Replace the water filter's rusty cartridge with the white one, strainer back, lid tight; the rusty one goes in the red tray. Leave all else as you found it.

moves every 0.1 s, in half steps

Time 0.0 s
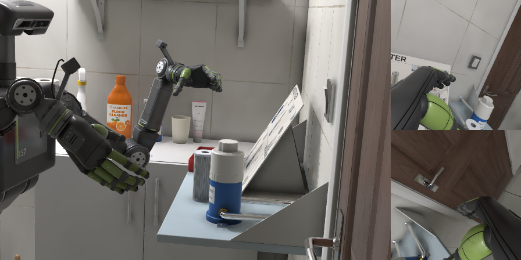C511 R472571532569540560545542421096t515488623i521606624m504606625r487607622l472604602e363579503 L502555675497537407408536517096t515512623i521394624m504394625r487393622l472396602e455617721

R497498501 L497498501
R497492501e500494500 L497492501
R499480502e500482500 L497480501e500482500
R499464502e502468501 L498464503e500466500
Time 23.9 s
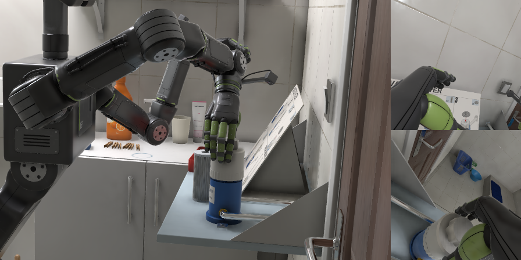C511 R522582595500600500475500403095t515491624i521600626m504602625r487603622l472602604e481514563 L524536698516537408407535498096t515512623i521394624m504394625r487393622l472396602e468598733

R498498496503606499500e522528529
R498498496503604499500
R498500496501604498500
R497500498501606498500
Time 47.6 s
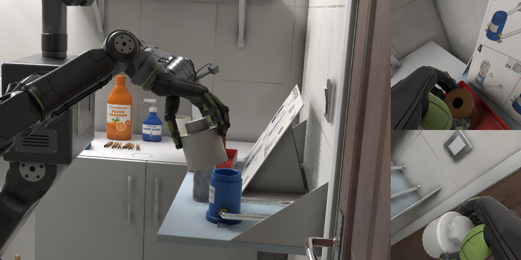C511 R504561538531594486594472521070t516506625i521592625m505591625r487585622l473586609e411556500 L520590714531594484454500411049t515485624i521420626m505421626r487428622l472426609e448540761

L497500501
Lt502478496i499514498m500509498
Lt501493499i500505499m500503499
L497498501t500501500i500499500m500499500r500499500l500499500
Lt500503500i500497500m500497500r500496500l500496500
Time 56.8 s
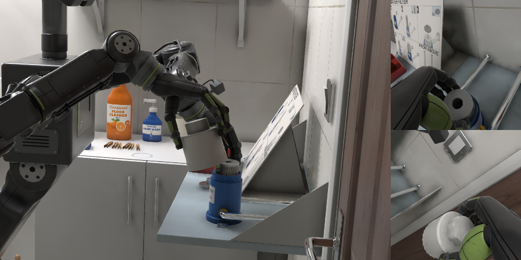C511 R504561537531594486594472521070t516506625i521592625m505591625r487585622l473586609e411556500 L522588595527594479439500421053t515488624i522420625m504420626r487428622l473426609e491534660

L496496502t500504500i500495500m500495500r500494500l500494500
L496492502t500509500i500490500m500490500r500485500l501488500
L490474508t500507500i500494500m500494500r500487500
L484454516t500503500m500498500r500491500l500494500
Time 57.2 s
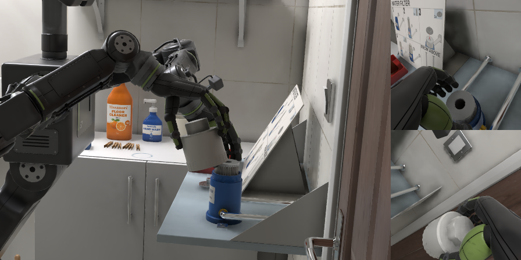C511 R504561537531594486594472521070t516506625i521592625m505591625r487585622l473586609e411556500 L521584595527594479439500421069t515495624i522411626m504411626r487414622l473414610e491533661

L479440532l500498500
L476438548502502501500i500501500l500498500e497458540
L480458577504506505500t500499500l500497499e496448565
L486482598507508509500e494446585
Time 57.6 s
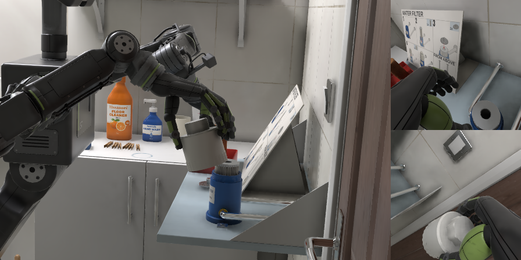C511 R504561537531594486594472521070t516506625i521592625m505591625r487585622l473586609e412556500 L517574608525595480436500423067t515494624i521412626m504412626r487412622l473412609e491524672

L488496609508508510500e484440593
L489500612508510510500e479448594
L487502611508510510500l499497499e484474597
L488502609510508511500e486494598
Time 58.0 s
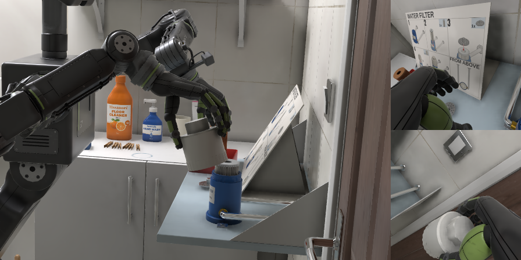C511 R504561538531594486594472521070t516506625i521592625m505591625r487585622l473586609e411556500 L515575632517597484431501428067t515494624i521412626m504412626r487412622l473413610e488514694

L489506608510508511500e483504599
L490514606508510510500e479512597
L491540593507508509500
L492568572506504506500
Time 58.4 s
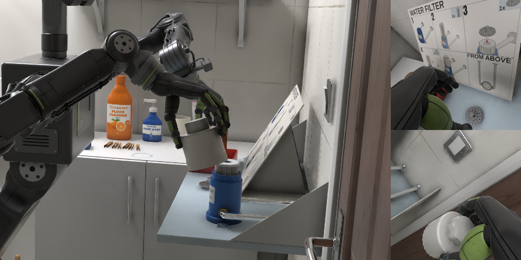C511 R504561538531594486594472521070t516506625i521592625m505591625r487585622l473586609e411556500 L514582654510599489427500432067t515494624i521412626m504412626r487412622l473413610e484517715

L494588541503502502500
L498590515
L498574503e520534491
L496550502
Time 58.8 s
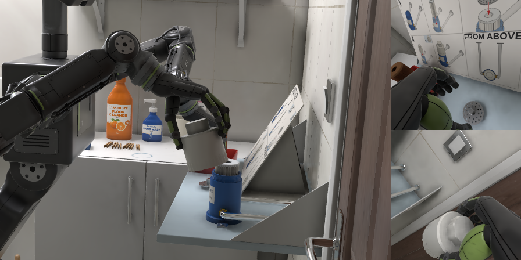C511 R504561537531594486594472521070t516506625i521592625m505591625r487585622l473586609e411556500 L514599657509599490426500433067t515494624i521412626m504412626r487412622l473413610e488527718

L496522502
hold
L498498503
hold
hold
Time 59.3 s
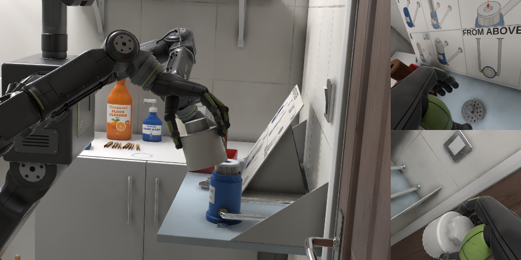C511 R504561537531594486594472521070t516506625i521592625m505591625r487585622l473586609e411556500 L513601657509599490426500433067t515494624i521412626m504412626r487412622l473413610e488528717

hold
L499510502t500488500i500511500m500512500r500512500l499508499
Ri499472498m500485498 L499520502
L499524502t500489500i500511500m500512500r500512500l500508499
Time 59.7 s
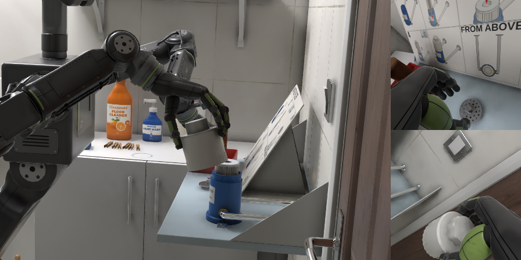C511 R504561537531594486594472521070t516506625i521591625m504591625r487585622l473586609e411556500 L513604657509599490426500433046t515484624i521422626m504423626r487423622l473421609e489530717

L500522500t500490500i500511500l500509500
L499522502t500492500i500506500m500506500r500505500l500505500
L499522502t500497500i500505500m500505500r500505500l500504500
L499522502m500502500l500502500
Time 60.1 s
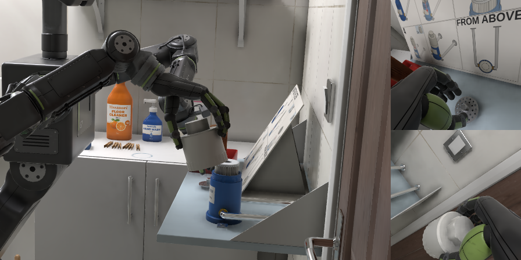C511 R504561537531594486594472521070t516506625i521592625m504591625r487585622l473586609e411556500 L514610657509599490426500433031t515477625i521431626m504430626r487430622l473428609e491533716

L498522503t501494499i499506499m500503499
L498518503t500499500i500501500m500501500
L499516502t500499500i500499500m500501500
L499516502
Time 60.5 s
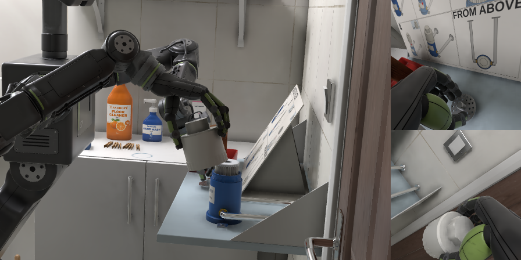C511 R504561537531594486594472521070t516506625i521592625m504591625r487585622l473586609e411556500 L514614657509599490426500433028t515475624i521432625m504431626r487431622l473429609e492536715

L497516501e504504493
hold
L498500503
L498498503
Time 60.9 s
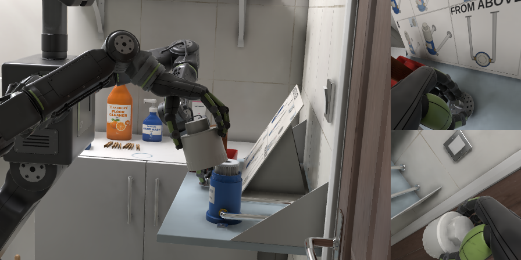C511 R504561537531594486594472521070t516506625i521592625m504591625r487585622l473586609e411556500 L514616657509599490426500433028t515475624i521432626m504431626r487431622l473429609e492537714

hold
Lt500495500i500505500m500506500r500506500l500505500
L498498503
Lt500495500i500506500m500506500r500506500l500505500
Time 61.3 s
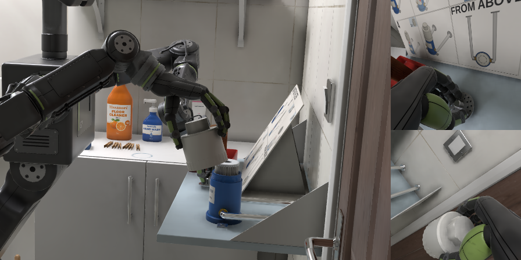C511 R504561537531594486594472521070t516506625i521592625m504591625r487585622l473586609e411556500 L514616657509599490426500433019t515470624i521436626m504437626r487436622l472433609e492537714

L497500505t500496500i500506500m500506500r500506500l500506500
Lt500496500i500506500m500506500r500506500l500506500
Lt500496500i500506500m500505500r500505500l500506500
L499498502t500496500
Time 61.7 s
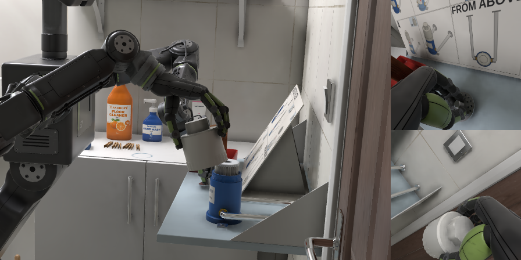C511 R504561537531594486594472521070t516506625i521592625m504591625r487585622l473586609e411556500 L514616658509599490426500433009t515467625i521442626m504443626r487443622l472441610e492537715

Lt500499499i500502499r500505500l500505500
Lt500494498i499504498m500501499r500505500l500506500
Lt501490496i499506497m500502498
Lt501487496i499507498m500503498
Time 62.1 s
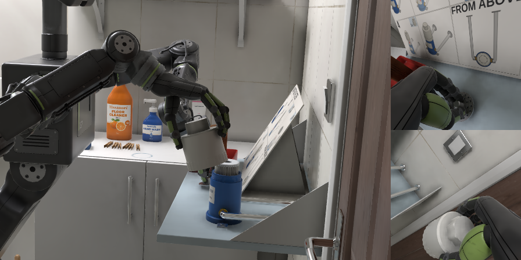C511 R504561537531594486594472521070t516506625i521592625m504591625r487585622l473586609e411556500 L514616657509599490426500433006t515465624i521443625m504444625r487448622l472447610e492537715

hold
Lt501490497
Lt501490497i500508497
L499494502
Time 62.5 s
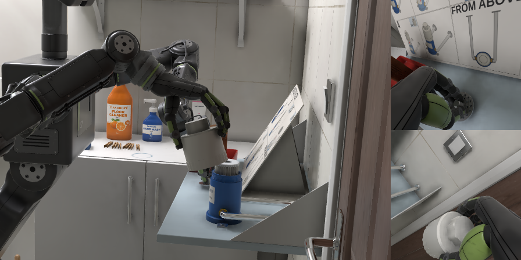C511 R504561537531594486594472521070t516506625i521592625m504591625r487585622l473586609e411556500 L514616657509599490426500433006t515464624i521443626m504444625r487448622l472447610e492537715

L499478502
L496458502
L496436502
L497418501e479452511
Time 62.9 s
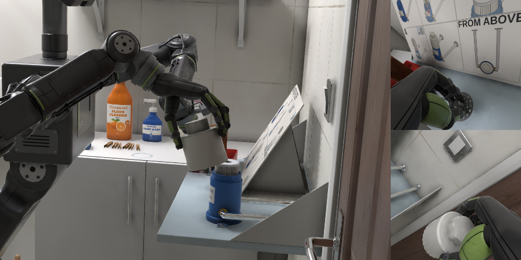C511 R504561537531594486594472521070t516506625i521592625m504591625r487585622l473586609e411556500 L514606657509599490426500433005t515464624i521444625m504444625r487448622l472447610e490533716

L499402502e474444512
L498394499e472444511
L499398486e478448494
L503410467
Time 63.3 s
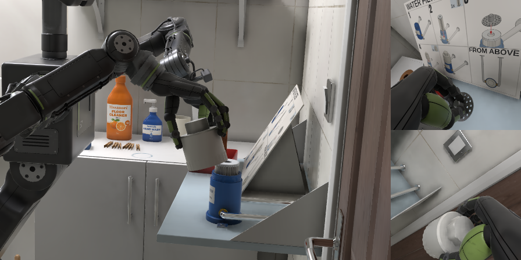C511 R504561538531594486594472521070t516506625i521592625m504591625r487585622l473586609e411556500 L514584655509599490426500433005t515464624i521444625m504444625r487448622l472447610e485521718

L509436442
L511462423
L511486416
L511498416e519496413
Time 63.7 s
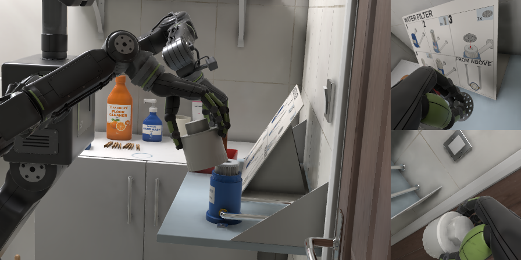C511 R504561537531594486594472521070t515506625i521592625m504591625r487585622l473586609e411556500 L516577638509599490426500433005t515464624i521444625m504444625r487448622l472447610e487516703

L510500417e514500413
L510500417e510504413
L510502417e507510414
L511502416e509524415
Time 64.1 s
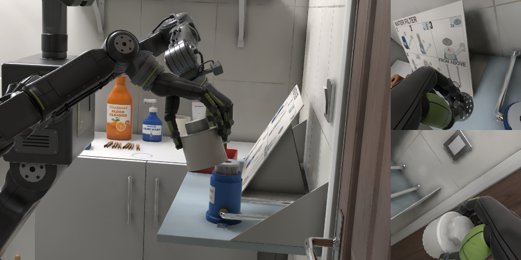C511 R504561537531594486594472521070t515506625i521592625m504591625r487585622l473586609e411556500 L519578619509599490426500433005t515464624i521444625m504444625r487448622l472447610e489517684

Rt501541491m502485498 L512502414e509538415
L511502416
L510500425
L508500432498500499500
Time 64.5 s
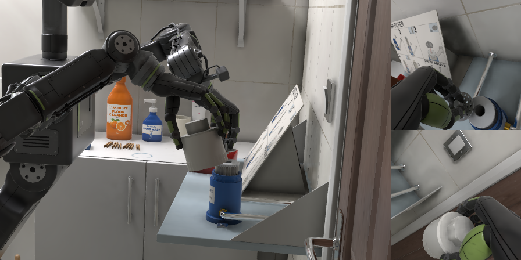C511 R504561537531594486594472521070t514506624i521591625m505591625r487585622l473586609e412556500 L521579600509599490426500432005t515464624i521444625m504444625r487448622l472447610e489523666

L505500452
L502498473
L501498491
hold
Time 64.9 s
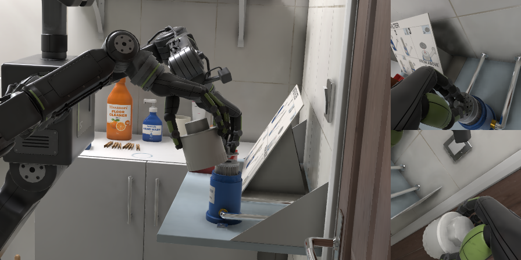C511 R504561537531594486594472521070t514506624i521591625m505591625r487585622l473586609e412556500 L522579594509599490426500432005t515464624i521444625m504444625r487448622l472447610e487525659

Rt503542491
hold
L496498502
L498502499
L499508497
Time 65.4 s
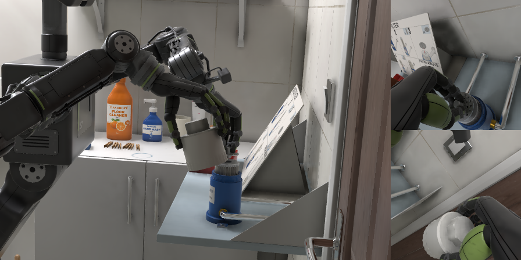C511 R504561537531594486594472521070t514506624i521591625m505591625r487585622l473586609e412556500 L522579594509599490426500432005t515464624i521444625m504444625r487448622l472447610e487526658

L498512499e505520491
Rt504542491 L499510502e508524495
L498510503
L498510503
